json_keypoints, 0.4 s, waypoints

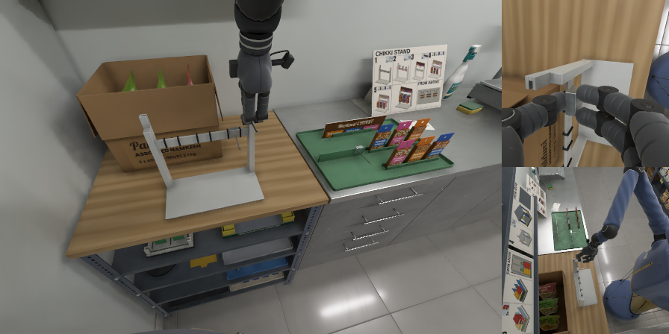R 588 174 270, 22 14 -97, -82 -52 -26, 9, tips 0 -32 177, 15 -1 171, -15 -1 171. Base. Camera 133 23 552, 68 22 -70, 31 -95 0
{"arm": {"points": [561.9, 157.8, 386.1, 600.0, 181.5, 273.9, 576.6, 166.7, 266.5], "thumb": [0.0, -32.1, 177.3], "index": [15.2, -1.3, 170.6], "middle": [-15.2, -0.5, 171.3]}, "base": [0.0, 0.0, 0.000]}

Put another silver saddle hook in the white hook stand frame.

{"arm": {"points": [529.5, 269.3, 371.7, 561.8, 290.6, 257.7, 545.4, 280.3, 252.8], "thumb": [0.0, -27.6, 176.1], "index": [15.2, -4.8, 169.0], "middle": [-15.2, -2.6, 170.2]}, "base": [-0.1, 0.1, 0.000]}
